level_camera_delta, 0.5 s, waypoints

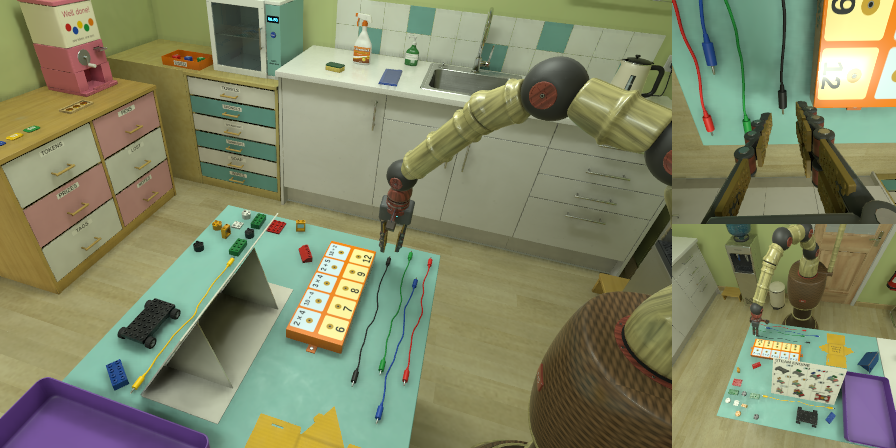R 218 809 986, 5 98 17, -96 0 27, 30. Base. Camera 887, 4 60 80, 100 -6 0

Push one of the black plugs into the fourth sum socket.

R496557483500501500494 B500500500
